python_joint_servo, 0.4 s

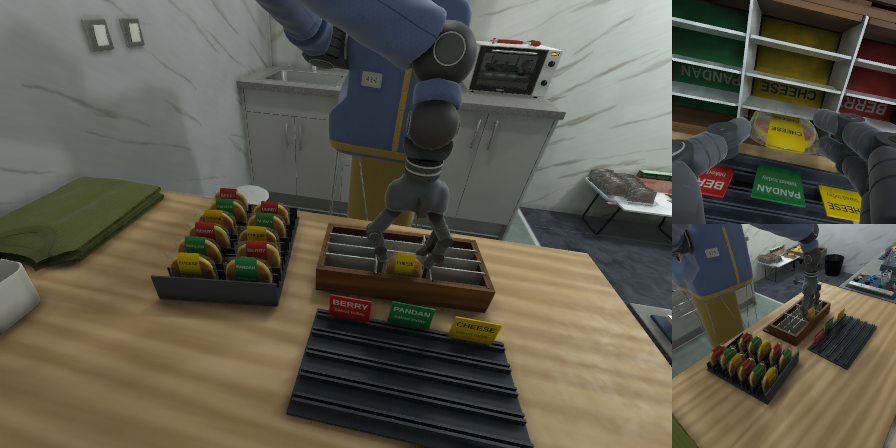R joints 115 4 -114 103 -62 19 81, 659 159 100, -2 1 -100, -31 95 1, 64, tips 0 -45 176, 15 38 178, -15 46 179. Torso joints 603. Base. Camera 1167 160 503, -79 -23 -57, -31 95 5
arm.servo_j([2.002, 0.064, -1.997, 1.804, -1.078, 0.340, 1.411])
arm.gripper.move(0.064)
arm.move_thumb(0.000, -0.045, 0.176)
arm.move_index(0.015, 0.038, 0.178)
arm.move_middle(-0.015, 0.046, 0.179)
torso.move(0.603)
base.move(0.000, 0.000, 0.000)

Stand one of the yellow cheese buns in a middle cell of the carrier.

arm.gripper.move(0.070)
arm.move_thumb(0.000, -0.048, 0.176)
arm.move_index(0.015, 0.042, 0.178)
arm.move_middle(-0.015, 0.050, 0.179)
